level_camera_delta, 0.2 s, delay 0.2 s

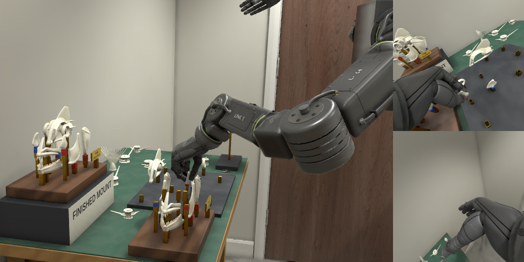R 168 -73 1534, -79 52 -31, -30 11 95, 81, tips 13 -10 103, 18 89 104, 3 90 105, -11 90 102, -24 88 86. L -11 348 1036, 4 97 24, 98 0 -19, 1, tips 12 -30 105, 20 -43 106, 6 -44 105, -8 -34 51, -18 -33 47. Base. Camera 424, 1 22 97, 100 -3 0

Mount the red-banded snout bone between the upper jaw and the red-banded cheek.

R500500500500500500500 L501439420500499499499t501493498i499503499m500503499r500499499l500499499
